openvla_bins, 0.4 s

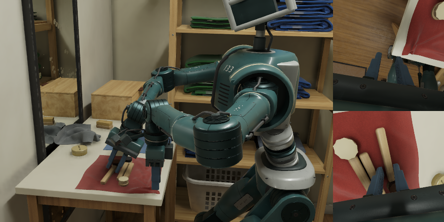R -172 182 1128, -42 85 33, -89 -45 3, 22. L -29 199 966, -2 96 29, 7 -29 95, 30. Base. Camera 542, 2 -95 -30

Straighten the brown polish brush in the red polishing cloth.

125 130 130 123 140 90 56 128 128 128 128 128 128 69 128 128 128
